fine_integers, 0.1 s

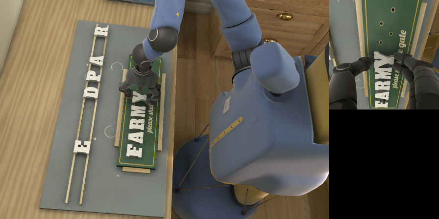R 493 -64 64, -2 0 -100, -100 1 2, 48, tips 0 -36 176, 15 34 178, -15 34 178. Base. Camera 525 627 1268, -10 -47 -88, -99 -5 13
49279,-6388,6411,21960,-22265,-288,4814,0,-3644,17634,1517,3436,17809,-1517,3405,17790,0,0,0

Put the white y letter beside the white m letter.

49245,-6318,6206,21864,-22361,-310,3372,0,-2645,17378,1517,2550,17615,-1517,2730,17686,-5,3,2
